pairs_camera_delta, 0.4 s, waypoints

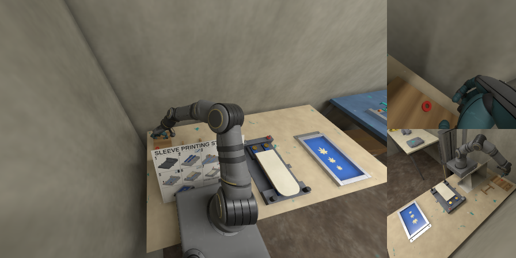R -198 60 776, 0 64 77, -100 -1 1, 21, tips 14 16 91, 14 63 92, 5 36 62. Base. Camera 737, 0 -64 -77

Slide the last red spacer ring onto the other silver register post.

position x=-37 y=+30 z=+22 rotation rx=+0.2 ry=-1.9 rz=-1.8 grip=-1 thumb thumb_x=+0 thumb_y=+0 thumb_z=+0 index index_x=+0 index_y=+0 index_z=+0 middle middle_x=+0 middle_y=+0 middle_z=-1 | base forward=+0 left=+0 turn_left=+0.0
